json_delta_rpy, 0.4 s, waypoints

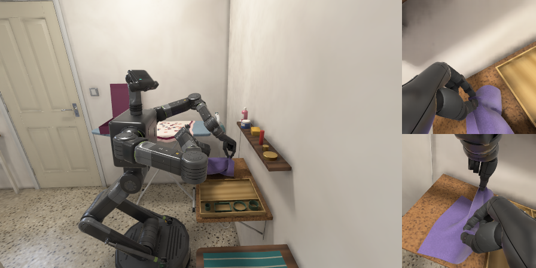R 377 12 126, 1 37 -93, 100 -1 1, 0, tips 16 39 124, 17 55 125, 6 45 63, -10 43 56, -22 42 51. L 534 12 126, 1 -18 -98, -100 0 -1, 0, tips 17 -37 124, 19 -53 124, 7 -45 63, -10 -43 56, -22 -42 51. Base. Camera 343 -934 643, 2 93 -36, 100 -3 -2

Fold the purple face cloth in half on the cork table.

{"right": {"position": {"x": -0.2, "y": 10.5, "z": -5.7}, "rotation": {"roll": 2.1, "pitch": -0.1, "yaw": -1.0}, "thumb": {"thumb_x": 0.1, "thumb_y": 7.5, "thumb_z": -2.0}, "index": {"index_x": 1.2, "index_y": -8.2, "index_z": -2.9}, "middle": {"middle_x": 0.0, "middle_y": 0.1, "middle_z": 0.0}, "ring": {"ring_x": -0.2, "ring_y": 0.3, "ring_z": -0.2}, "little": {"little_x": 0.5, "little_y": -0.2, "little_z": 0.5}}, "left": {"position": {"x": -0.3, "y": 5.3, "z": -4.2}, "rotation": {"roll": 2.8, "pitch": -0.1, "yaw": -1.0}, "thumb": {"thumb_x": 0.6, "thumb_y": -17.4, "thumb_z": -6.5}, "index": {"index_x": 0.3, "index_y": 13.2, "index_z": -6.4}, "middle": {"middle_x": -0.1, "middle_y": 0.1, "middle_z": 0.2}, "ring": {"ring_x": -0.1, "ring_y": -0.2, "ring_z": -0.2}, "little": {"little_x": 0.4, "little_y": 0.4, "little_z": -0.3}}, "base": {"forward": 0.2, "left": 0.0, "turn_left": 0.0}}
